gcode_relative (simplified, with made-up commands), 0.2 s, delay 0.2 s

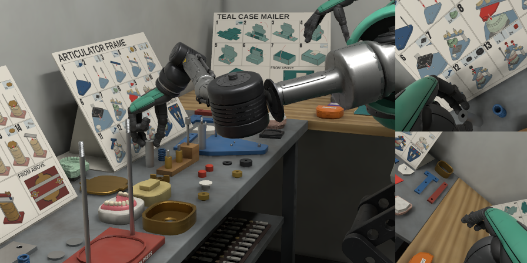R 327 -498 231, 0 0 -100, 100 0 0, 96, tips 15 -12 123, 21 106 124, 4 106 125, -13 107 122, -28 104 102. L 612 101 63, -1 0 -100, -100 -4 1, 17, tips 15 -30 125, 24 -62 125, 7 -62 125, -10 -40 66, -21 -39 60. Base. Camera -33 1378 479, 37 -89 -27, -93 -38 -1

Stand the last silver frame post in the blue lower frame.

T2 G91 G1 X-0.3 Y0.6 Z-1.6 A0.0 B0.0 C0.0 S0.0
T2 M100 (thumb) 1.0 -6.9 -2.8
T2 M100 (index) -1.5 1.5 -0.9
T2 M100 (middle) -1.0 1.7 -1.6
T2 M100 (ring) 0.0 0.1 -2.0
T2 M100 (little) -0.2 -0.1 -2.1
